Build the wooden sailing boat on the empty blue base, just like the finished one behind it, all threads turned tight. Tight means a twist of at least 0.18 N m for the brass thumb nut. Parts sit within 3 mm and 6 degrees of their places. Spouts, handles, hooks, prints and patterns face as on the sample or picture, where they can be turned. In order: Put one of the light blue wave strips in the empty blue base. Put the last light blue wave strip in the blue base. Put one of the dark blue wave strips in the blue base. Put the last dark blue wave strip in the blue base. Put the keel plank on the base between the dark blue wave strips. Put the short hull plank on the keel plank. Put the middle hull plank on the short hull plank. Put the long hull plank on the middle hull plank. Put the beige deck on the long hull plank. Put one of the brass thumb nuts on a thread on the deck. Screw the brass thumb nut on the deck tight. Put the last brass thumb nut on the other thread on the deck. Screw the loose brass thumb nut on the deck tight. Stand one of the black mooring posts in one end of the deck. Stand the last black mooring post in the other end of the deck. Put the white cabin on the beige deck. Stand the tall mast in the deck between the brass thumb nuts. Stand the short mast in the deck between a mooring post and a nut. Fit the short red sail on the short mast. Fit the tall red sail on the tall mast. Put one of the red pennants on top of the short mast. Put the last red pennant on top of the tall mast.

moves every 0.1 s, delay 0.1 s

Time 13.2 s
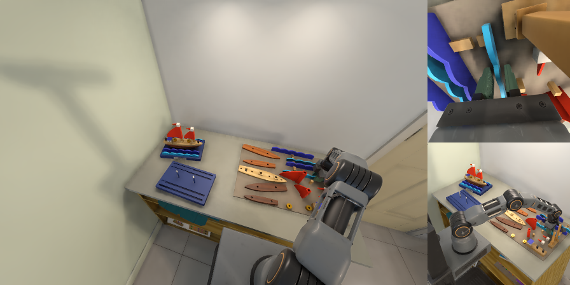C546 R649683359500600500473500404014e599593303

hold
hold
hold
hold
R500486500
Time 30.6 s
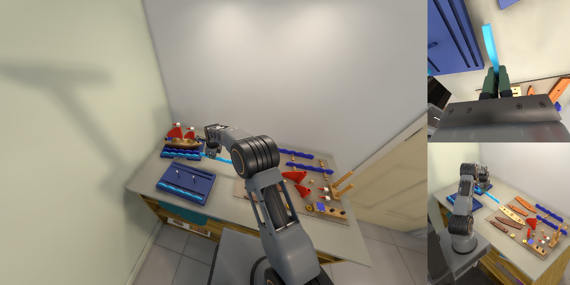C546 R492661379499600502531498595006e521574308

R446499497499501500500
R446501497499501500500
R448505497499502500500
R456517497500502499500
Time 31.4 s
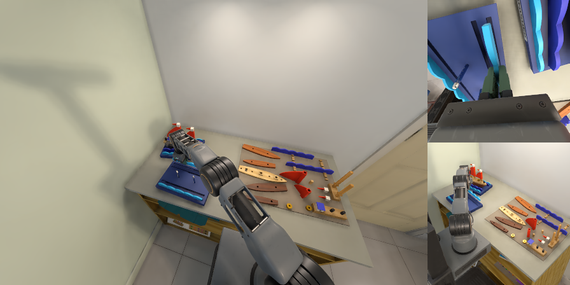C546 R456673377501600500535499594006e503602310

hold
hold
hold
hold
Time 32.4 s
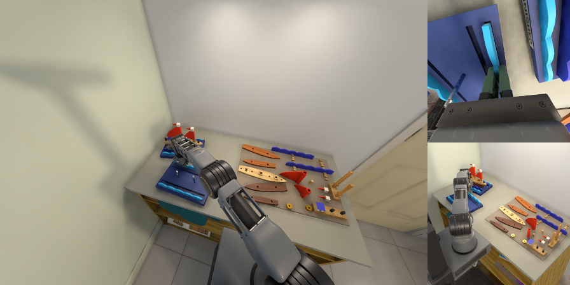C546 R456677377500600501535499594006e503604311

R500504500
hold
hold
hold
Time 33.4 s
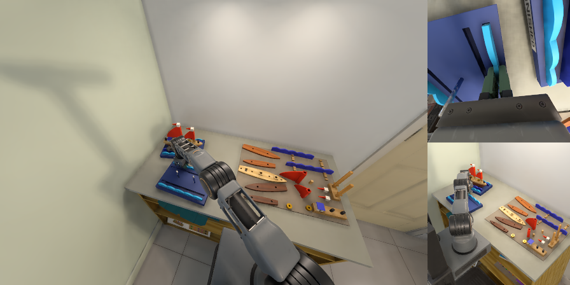C546 R456680377500600500535499594006e503606311

R500501500501500500511
hold
hold
hold
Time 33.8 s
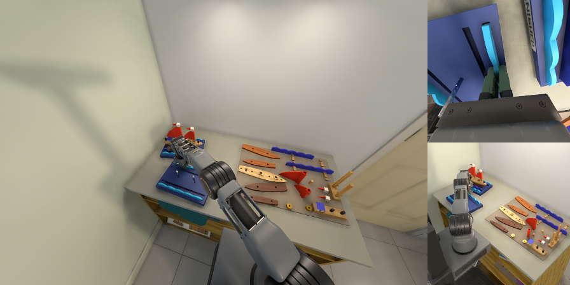C546 R456680377501600501535499594012e503605311

hold
R500500500
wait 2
R501486500500500500506
R504474500500502500500
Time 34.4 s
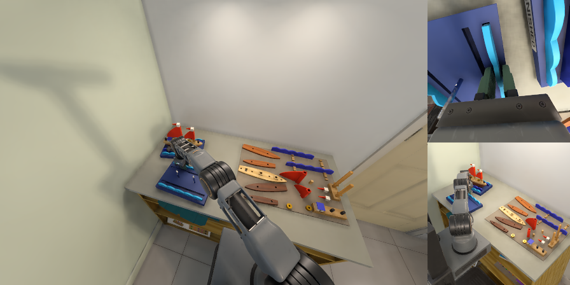C546 R456678377501600501535499594017e503603311

R519471500500508500500
R536477500500515500500
R548485500500520500500
R552494499500522499500
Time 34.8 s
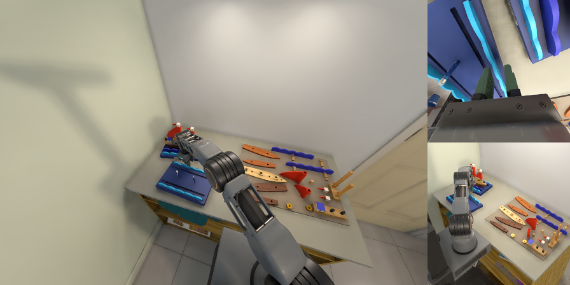C546 R470668377500600502553498585023e510586310

R554499500501523499500
R554499500501524499500
R554498499501524500500
R554498500500524500500
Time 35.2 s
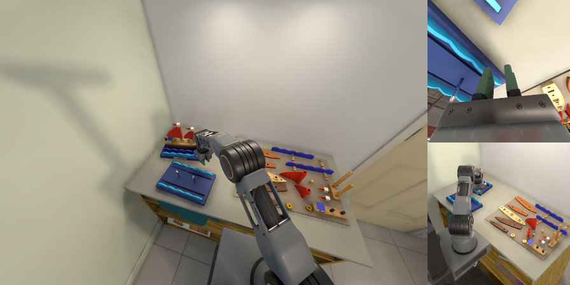C546 R493668377502600503579497561023e521575309

R554498500500525499500
R554499500501525499500
R554499499501525499500
R554498500501526499500
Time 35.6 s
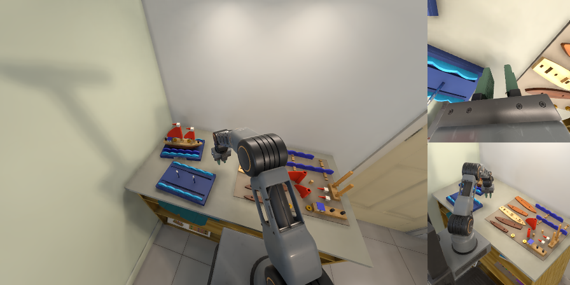C546 R517667377503600503596496527023e533569309

R553498500501526500500
R553499500500526500500
R554498500501526499500
R554499500501526499500
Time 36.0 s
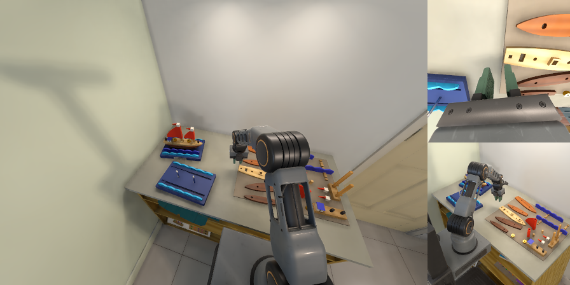C546 R540666377504600502599496487023e543566308

R553499500501526499500
R554499500501526499500
R554498500501526499500
R554498500501526499500
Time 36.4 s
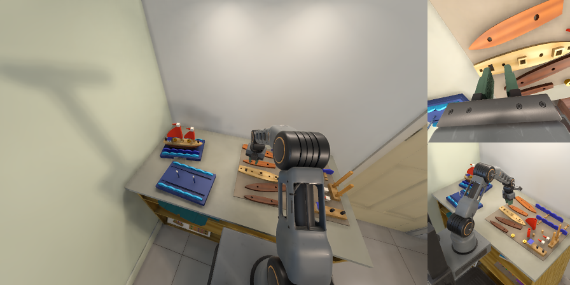C546 R564666377506600502586496449023e554566308

R553499500501526499500
R553500500501525499500
R554499500501525499500
R554498500501525499500
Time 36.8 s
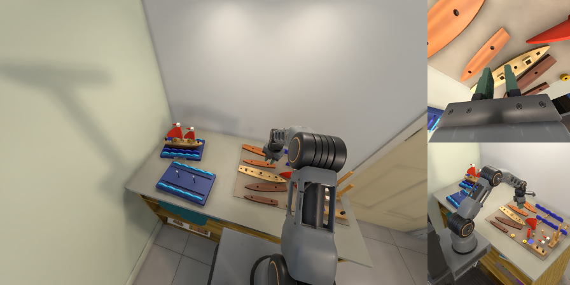C546 R588665377508600501560496420023e565569309

R553498500501525499500
R553499500501525499500
R554499500501524499500
R554499500502524499500
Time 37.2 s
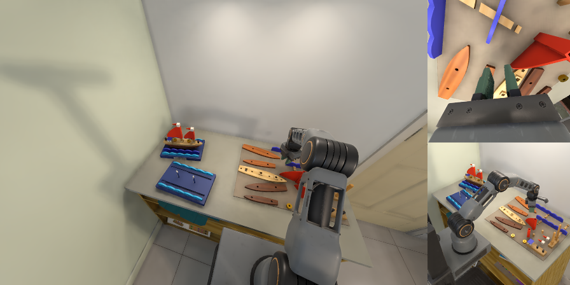C546 R611665377508600499526497404023e576576309

R553499500502523498500
R553499500501523498500
R554499500501523499500
R552501500501521499500
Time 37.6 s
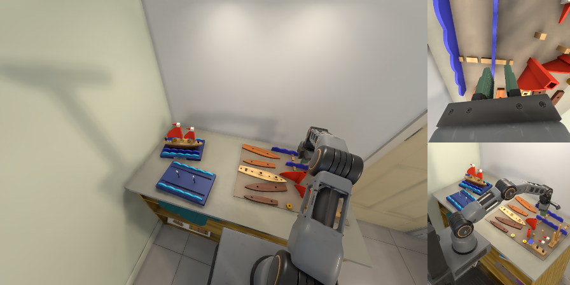C546 R632664377510600498495498400023e584584310

R540507500501516499500
R525513501501510499500
R512510501501505499500
hold
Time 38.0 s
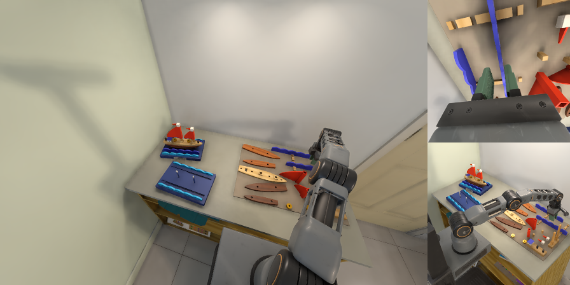C546 R647668376510599497474500403023e593600310

hold
hold
hold
hold
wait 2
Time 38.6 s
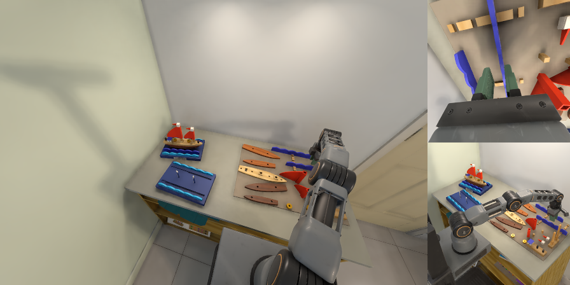C546 R647668376510599498474500404023e593602310

hold
R499507497
R499515495
R499520496
R500521499
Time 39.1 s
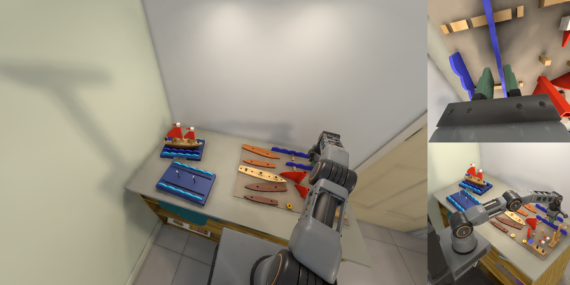C546 R647673375510599498474500403023e594602310

R500520500
R500517500
R500510499
R500503500
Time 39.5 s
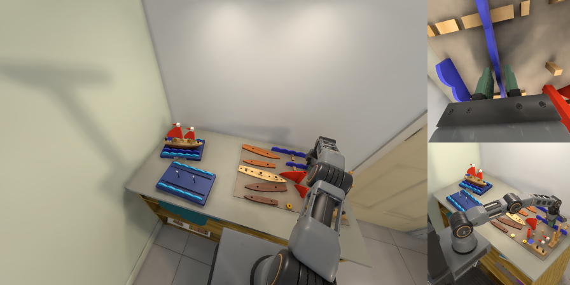C546 R647680375510599497474500403023e594606311

hold
R500500500500500500476
hold
hold
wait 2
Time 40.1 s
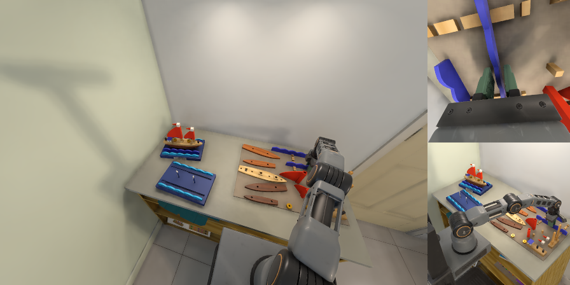C546 R647680375510599498474500403013e594606311

hold
hold
hold
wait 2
R499486500
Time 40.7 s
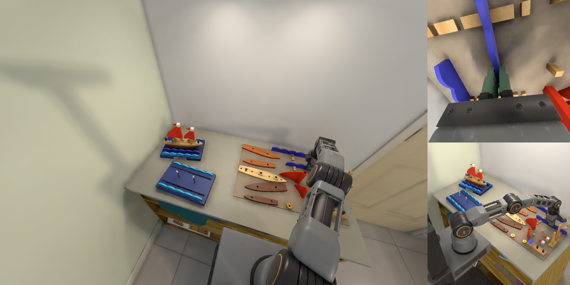C546 R647680375510599497474500403007e594606311

R497472500500499500500
R489460499500496500500
R479458497499492500500
R465466494499487501500
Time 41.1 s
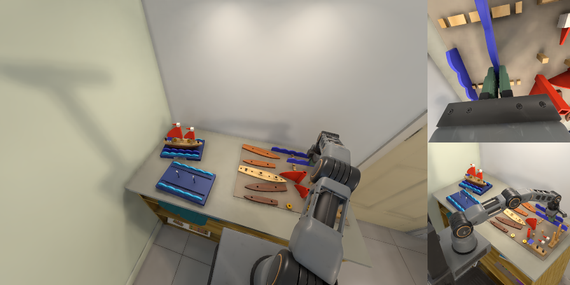C546 R642666375511599498480500402007e591591309

R454480491499483501500
R448490491500480501500
R447494491500479501500
R446495491499478501500
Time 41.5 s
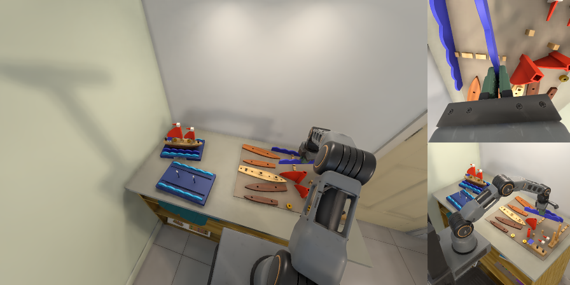C546 R621660371510599501509500400007e579572305

R446496491499478501500
R446496491499478502500
R447496491499477502500
R447496491500476501500
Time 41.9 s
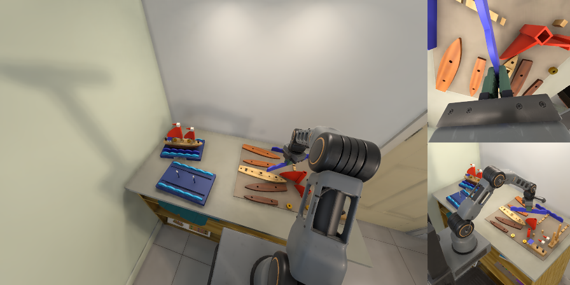C546 R597658367508600503542499409007e568561300

R447496491500476501500
R447496491500476501500
R447496492500475501500
R447496492499475501500
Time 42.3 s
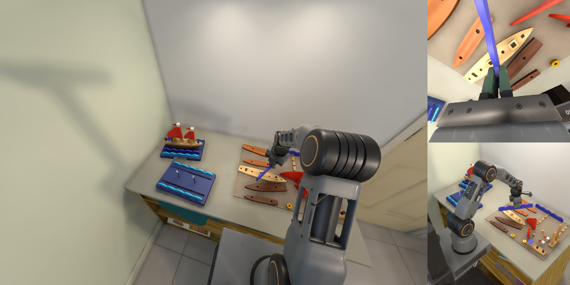C546 R577656364506600505569500427007e560556296

R447496491499475501500
R446496491500474501500
R446496491500473500500
R447496492500473500500
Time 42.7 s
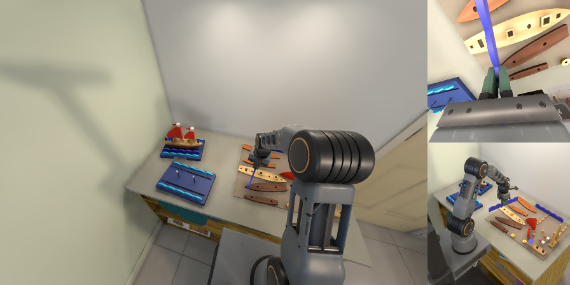C546 R550655359503600507593499464007e548550291

R447496492500473501500
R447496491500473501500
R447496491500473501500
R447496492500473501500
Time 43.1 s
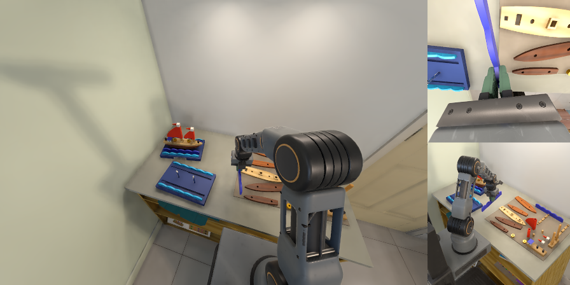C546 R530653356500600508600500499007e542549289

R447496492500473501500
R446496492500473501500
R446496492500473501500
R446496491500474501500
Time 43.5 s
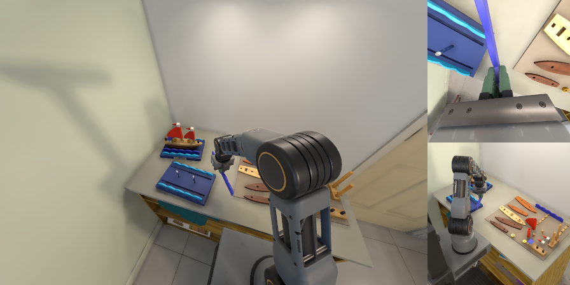C546 R503651352496600507590500544007e532550287

R447496491501475501500
R447497492501475501500
R447497492500475500500
R447501491500475500500
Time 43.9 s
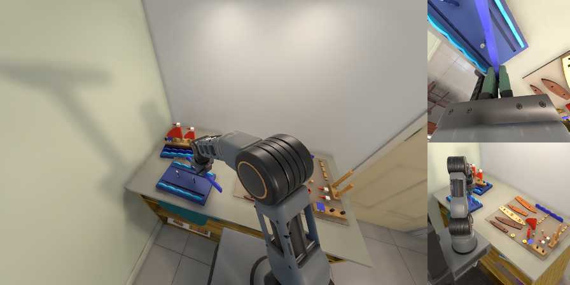C546 R480650348494600506566500575007e522553286

R448506491501476501500
R455516492501480502500
R464526494500484501500
R475535497500489501500
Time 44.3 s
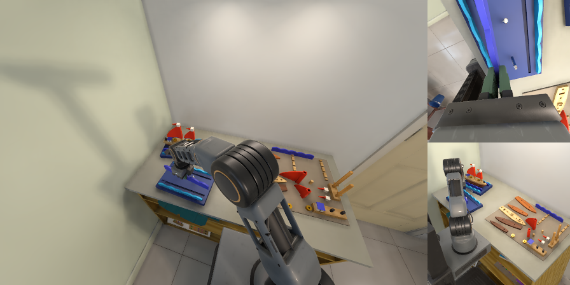C546 R460656344491600504540500592007e512560289

R485540498501494501500
R494538499
R498532500500499500500
R500519500
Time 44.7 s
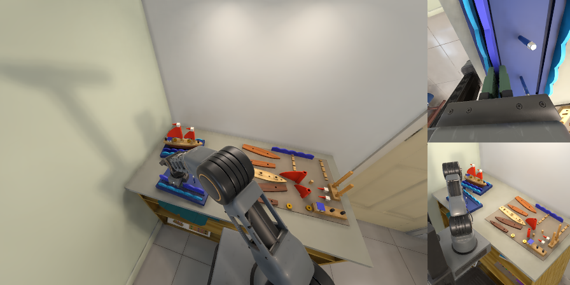C546 R456672344491599504534500594007e505569294

hold
hold
hold
hold
hold
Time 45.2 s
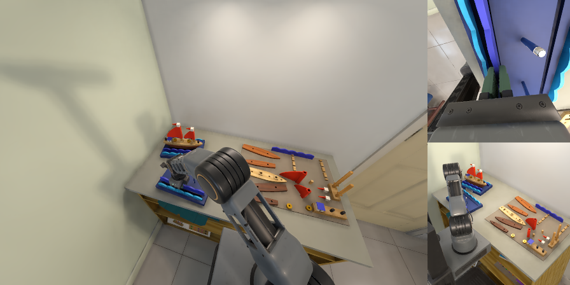C546 R456674343491599504534500594007e505570294

hold
R500502501501500500500
R500505501501501500500
R500507500
R500506500
hold
